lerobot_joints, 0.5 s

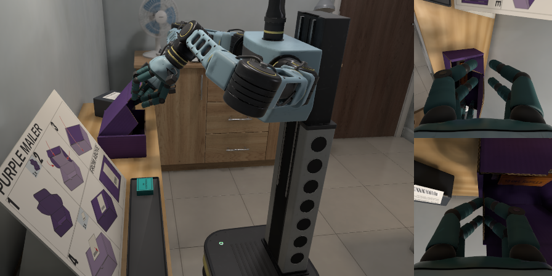R joints 95 48 -93 133 47 -87 -3, 489 -126 124, 72 -3 -70, 1 100 -3, 0, tips 19 -5 131, 19 8 131, -19 7 130, -19 -6 130. L joints 105 50 -84 132 -112 86 86, 470 113 208, 67 -9 -74, 74 9 66, 18, tips 19 17 131, 19 -17 131, -19 -17 131, -19 17 131. Torso joints 602. Base. Camera 496 1067 535, -20 -88 -43, -98 21 4
{"right_j1.pos": 94.7, "right_j2.pos": 48.1, "right_j3.pos": -93.0, "right_j4.pos": 133.1, "right_j5.pos": 46.6, "right_j6.pos": -86.6, "right_j7.pos": -3.1, "right_grip.pos": 0, "right_thumb_x.pos": 18.6, "right_thumb_y.pos": -5.5, "right_thumb_z.pos": 130.7, "right_index_x.pos": 18.6, "right_index_y.pos": 7.9, "right_index_z.pos": 130.5, "right_middle_x.pos": -18.6, "right_middle_y.pos": 7.4, "right_middle_z.pos": 130.5, "right_ring_x.pos": -18.6, "right_ring_y.pos": -6.1, "right_ring_z.pos": 130.3, "left_j1.pos": 105.3, "left_j2.pos": 50.0, "left_j3.pos": -83.6, "left_j4.pos": 131.9, "left_j5.pos": -111.5, "left_j6.pos": 85.6, "left_j7.pos": 86.1, "left_grip.pos": 16, "left_thumb_x.pos": 18.6, "left_thumb_y.pos": 17.4, "left_thumb_z.pos": 130.7, "left_index_x.pos": 18.6, "left_index_y.pos": -17.2, "left_index_z.pos": 130.8, "left_middle_x.pos": -18.6, "left_middle_y.pos": -17.2, "left_middle_z.pos": 131.0, "left_ring_x.pos": -18.6, "left_ring_y.pos": 17.2, "left_ring_z.pos": 130.9, "t1.pos": 602.5, "forward.pos": 0.0, "left.pos": 0.0, "turn_left.pos": 0.0}

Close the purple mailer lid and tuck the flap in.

{"right_j1.pos": 94.7, "right_j2.pos": 48.1, "right_j3.pos": -93.0, "right_j4.pos": 133.2, "right_j5.pos": 46.5, "right_j6.pos": -86.5, "right_j7.pos": -3.0, "right_grip.pos": 0, "right_thumb_x.pos": 18.6, "right_thumb_y.pos": 6.7, "right_thumb_z.pos": 124.7, "right_index_x.pos": 18.6, "right_index_y.pos": -10.9, "right_index_z.pos": 119.9, "right_middle_x.pos": -18.6, "right_middle_y.pos": -11.2, "right_middle_z.pos": 119.8, "right_ring_x.pos": -18.6, "right_ring_y.pos": 9.3, "right_ring_z.pos": 122.1, "left_j1.pos": 108.5, "left_j2.pos": 21.7, "left_j3.pos": -85.7, "left_j4.pos": 116.2, "left_j5.pos": -111.7, "left_j6.pos": 93.6, "left_j7.pos": 91.0, "left_grip.pos": 7, "left_thumb_x.pos": 18.6, "left_thumb_y.pos": 11.4, "left_thumb_z.pos": 130.8, "left_index_x.pos": 18.6, "left_index_y.pos": -10.9, "left_index_z.pos": 131.2, "left_middle_x.pos": -18.6, "left_middle_y.pos": -10.6, "left_middle_z.pos": 131.5, "left_ring_x.pos": -18.6, "left_ring_y.pos": 10.9, "left_ring_z.pos": 131.3, "t1.pos": 602.5, "forward.pos": 0.2, "left.pos": -0.2, "turn_left.pos": 0.0}
